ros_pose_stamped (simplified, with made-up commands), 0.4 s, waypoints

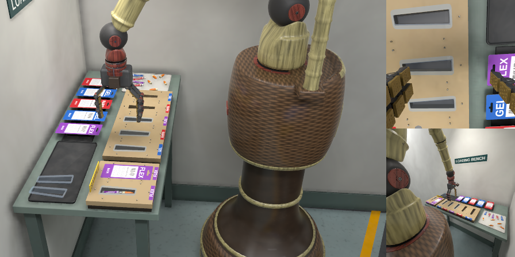R 564 137 93, -1 -1 -100, 100 -5 -1, 115. Camera 339 1397 871, -1 -84 -54, -100 -1 3
pose: {position: {x: 0.5642, y: 0.1369, z: 0.0930}, orientation: {x: -0.726, y: -0.688, z: 0.005, w: 0.000}}
gripper: {position: 0.1152}

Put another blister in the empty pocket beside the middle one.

pose: {position: {x: 0.6425, y: 0.2705, z: 0.0919}, orientation: {x: -0.734, y: -0.679, z: 0.002, w: 0.002}}
